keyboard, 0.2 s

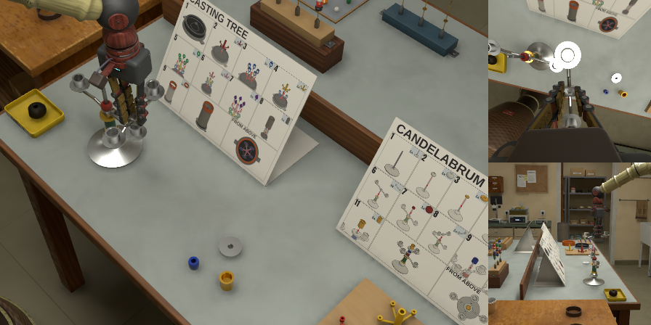R -216 1107 1003, 1 100 0, 89 -1 -46, 21. Camera 1382, 1 78 62, 100 -1 0

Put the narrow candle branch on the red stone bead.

> a24 r3 w39 e5 x9
